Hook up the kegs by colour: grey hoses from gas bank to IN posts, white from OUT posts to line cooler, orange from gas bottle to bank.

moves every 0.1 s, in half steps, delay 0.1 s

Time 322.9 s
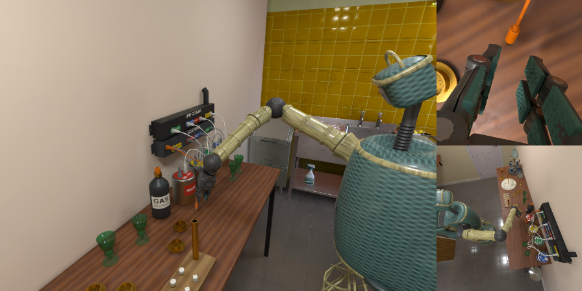C521 R480671515476594523592515536030e581563567

hold
R500498500
hold
R500502500
R496516500497504501500
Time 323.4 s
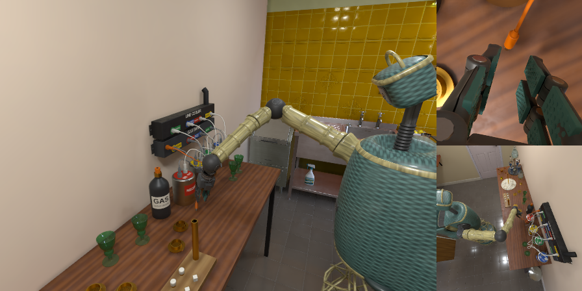C521 R480672516476594523592515536030e580564568

R489534499496508500500e487528500
R487548500496510500500e481538497
R486556502496510500500e480538494
R486548506496510500500e484534496
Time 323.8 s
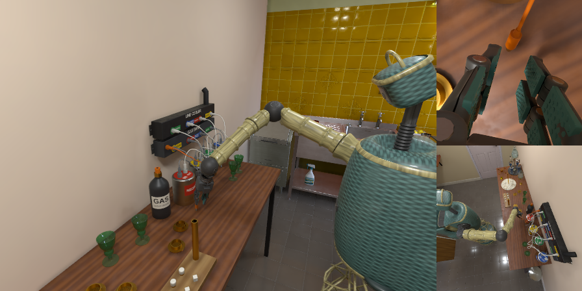C521 R478678516477595521594516531030e578569567

R487538511497508501500
R490528515
R494520517
R493514519
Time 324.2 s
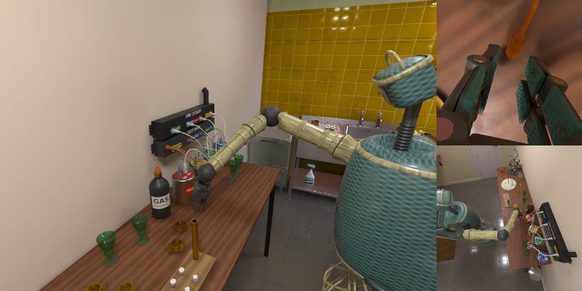C521 R475687518478595521595516526030e575575566

R494512517
R497508510
hold
hold
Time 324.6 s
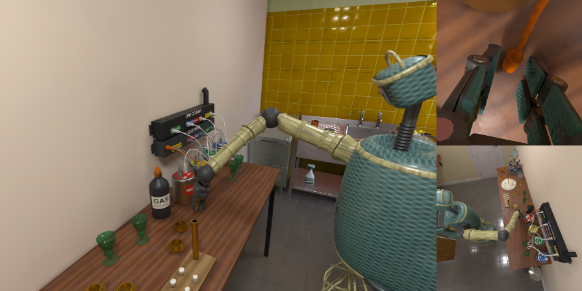C521 R474690522478595520595517526030e575577567

R501498498500500500470
hold
hold
hold
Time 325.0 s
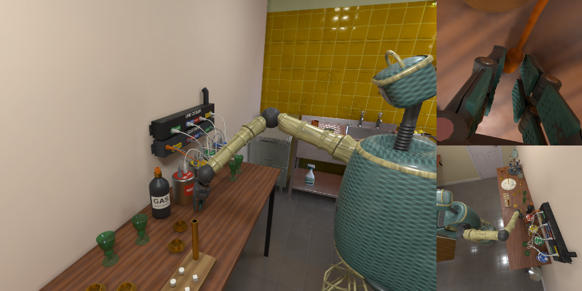C521 R474690522478595520595517526016e575577567

hold
hold
R498478499e506496505
R498454499
R497426496502498501500
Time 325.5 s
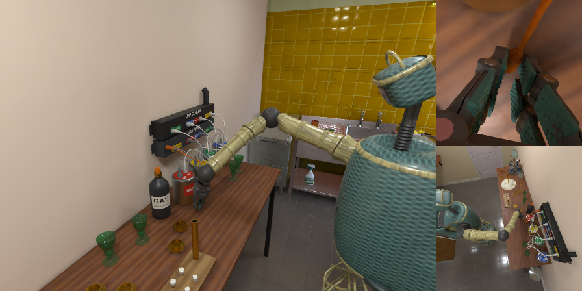C521 R474689522478595520595517526015e576577568

R492408489504496500500e512448490
R482398477512492502500e501444476
R472396467521488504500e491438457
R466398457524486506500e481436441
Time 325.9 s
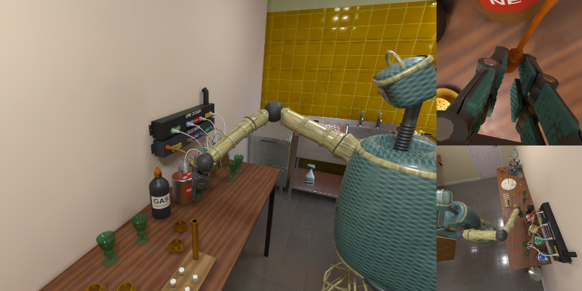C521 R472670519476594523594517530015e578567566

R462404451527484505500e477442432
R456402450527484505500e476442425
R456404450527484505500e477446423
R458404451528486503500e480450422
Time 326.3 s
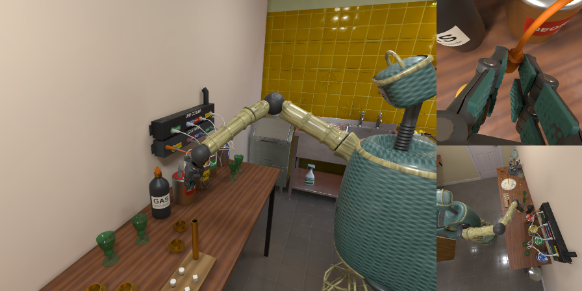C521 R464649510469587537589513543015e574553552

R459406454528486503500e482454421
R455404456528486503500e485456420
R452406462528486503500e485464425
R448420478524490501500e485480438
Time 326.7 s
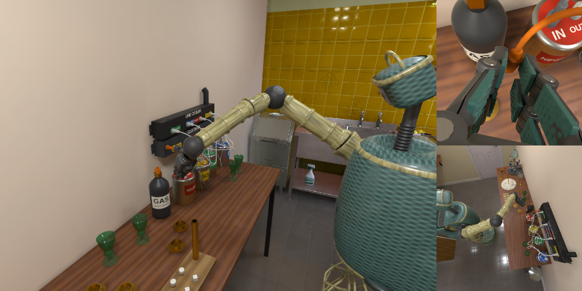C521 R454628500462578550584505555015e570543534

R447438497518492500500e484494453
R455472517e489506478
R470496527504498502500e492512498
R487506520
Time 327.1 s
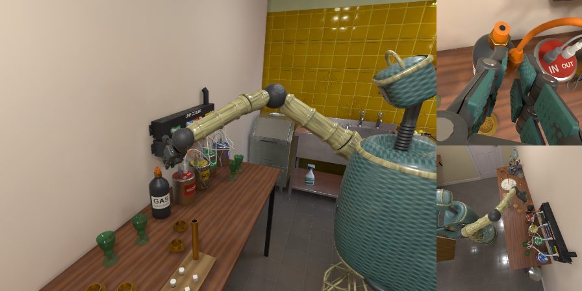C521 R443615498459571558580498560015e567541524

R496502507
hold
hold
hold
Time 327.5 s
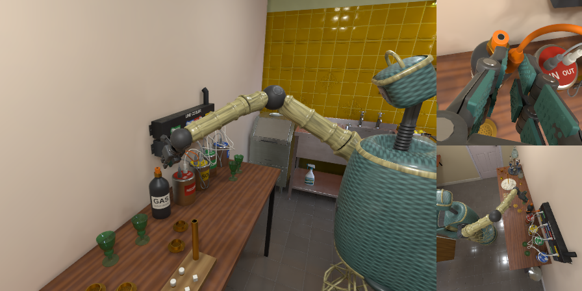C521 R442615500458570558580498560015e566543525

R485502512
R469504525
R458508533501500498500
R457510536e480534499
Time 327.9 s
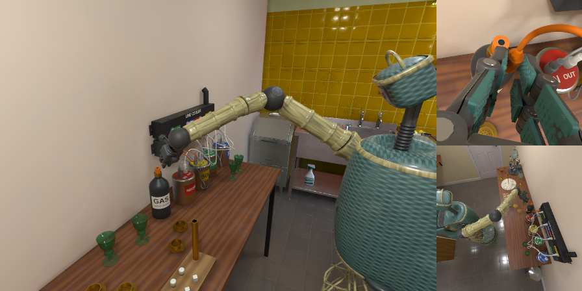C521 R438616503458570558580498560015e565544524

R460512533e481536502
R466512527
R478514516
R493516505
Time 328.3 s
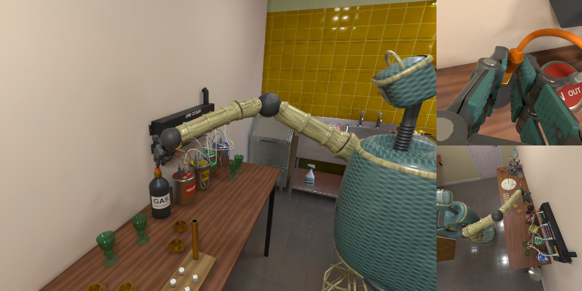C521 R429619510459570558580497560015e561552523

R500516500
R501514498
R500514500
R500514500498500499500
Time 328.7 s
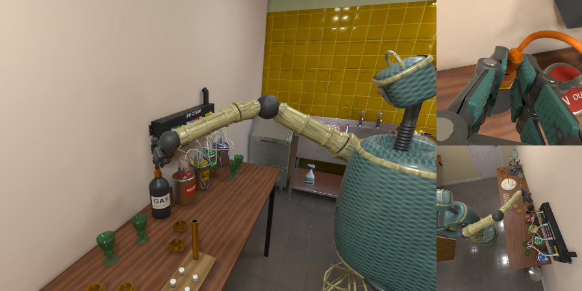C521 R428622511459570558580497560015e560553523

R500514500497500496500
R500516500
R498516499
hold
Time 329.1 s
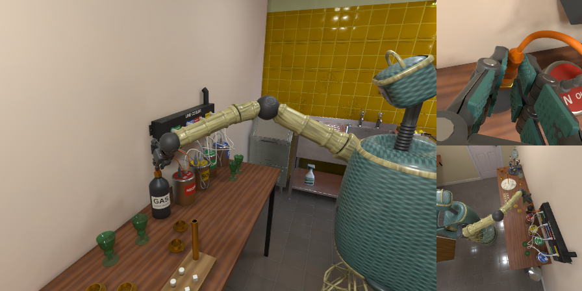C521 R428624511459571558580497560015e559554523

hold
hold
R500516500
R498524499497498496500e495516509
R498530499496498495500
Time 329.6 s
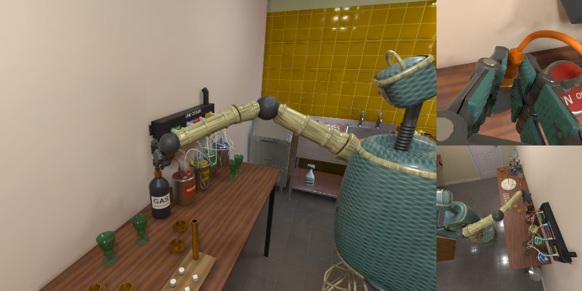C521 R428625511459570558580497560015e559554523

R497534501494500495500
R497536501
R497538501495500493500
R497540501
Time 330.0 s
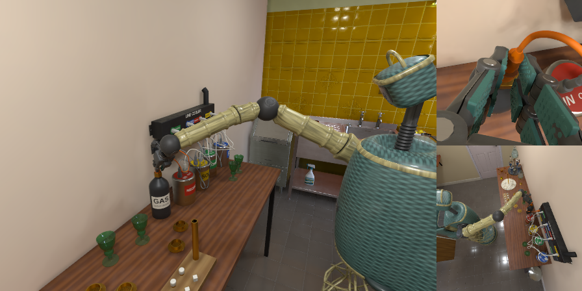C521 R428626511459570558580497560015e559556523

hold
hold
R497528501497500494500
R500516500497500496500
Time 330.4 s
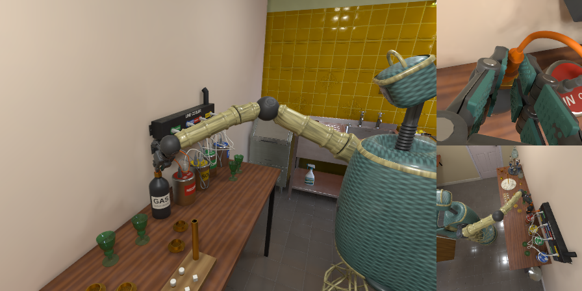C521 R428626511458570558580497560015e559556523

R500504500499500497500
R502494501500500500500e503498506
R502492501
hold
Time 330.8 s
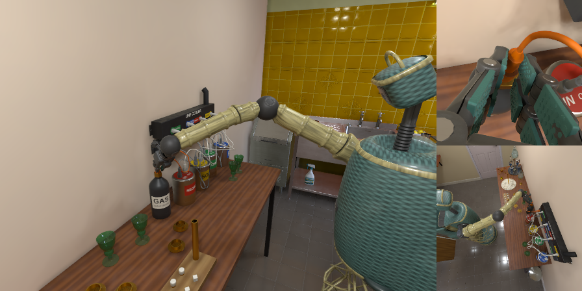C521 R428626511458570559580497560015e559555523

hold
R501492498502500501514
hold
hold
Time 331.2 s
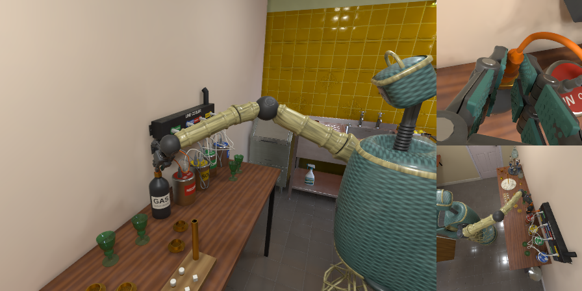C521 R428625511458570558580497560024e559555524

R501500498502500501500
R500502500
hold
hold
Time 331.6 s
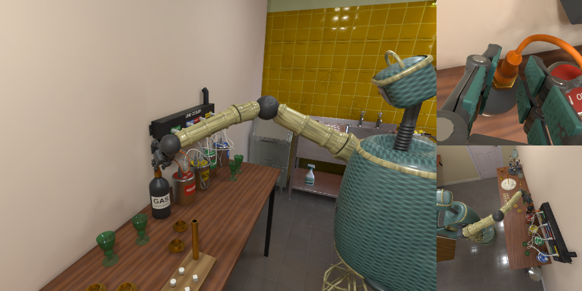C521 R429625511458569559580497560030e559554524

hold
hold
R509486487500500500530
R523468469
R542450450e521456495
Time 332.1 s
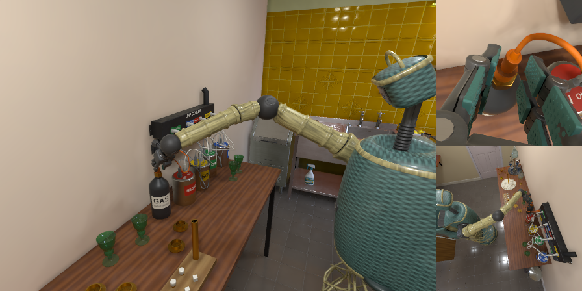C521 R429624510458569559580497560036e560553523

R561444439e530444498
R580452440e538436504
R594462445e545434510
R598464454e549438514
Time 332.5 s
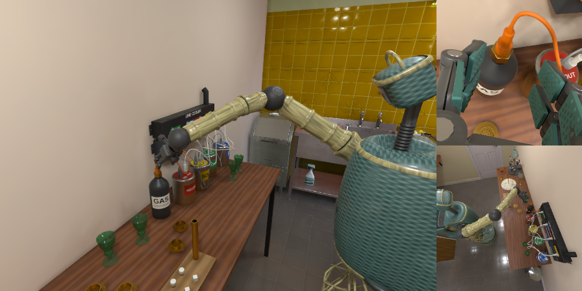C521 R442613498458569559580498560059e566541523

R593466465e546446515
R571474476e537460512
R547482484e523474507
R522494491
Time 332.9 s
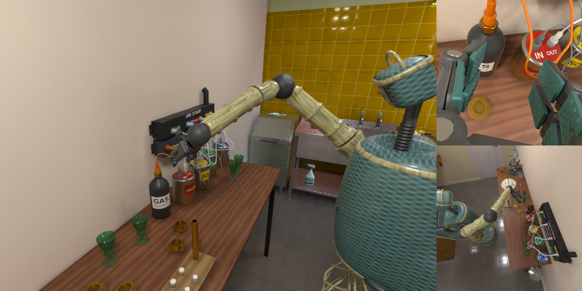C521 R461606490457569559580498560059e576529526

hold
hold
R500500500
hold
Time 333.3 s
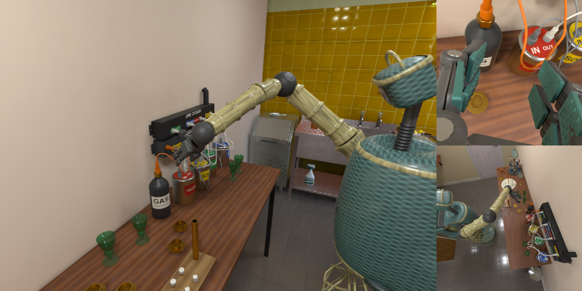C521 R464605489458569559580497560059e578528527

hold
hold
hold
hold
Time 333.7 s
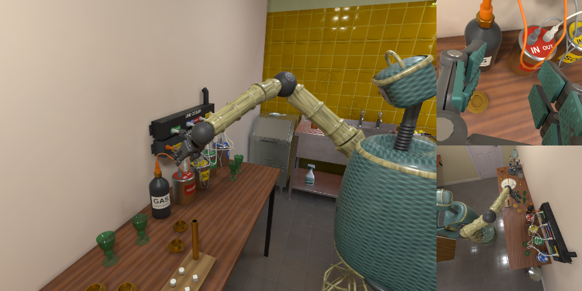C521 R464605489458569559580497560059e578528527

hold
hold
hold
hold
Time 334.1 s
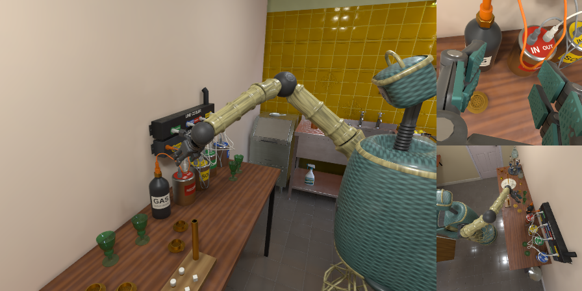C521 R464605489458569559580497560059e577528527

done
